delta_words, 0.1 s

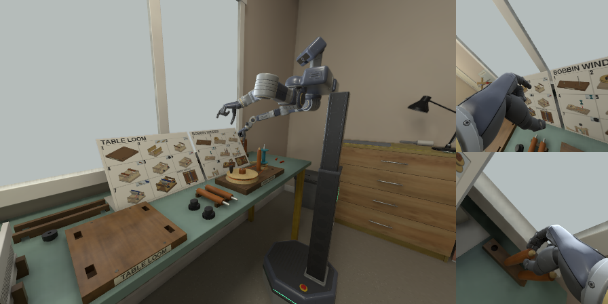R 137 246 1681, 0 100 0, -89 0 45, 22, tips 15 26 125, 24 64 125, 6 63 126, -10 40 66, -22 39 60. L -22 26 1081, -39 91 13, 91 40 -6, 57, tips 15 2 124, 15 -96 125, 6 -44 74, -10 -40 66, -22 -39 60. Base. Camera 438, 0 21 98, 100 0 0

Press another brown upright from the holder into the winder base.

R right 0 close 16t501513496i499497498m500497497r500500498l501500498 L right 0 open 1t500500501i500500500m500500499r500500500l500500500 B500500500
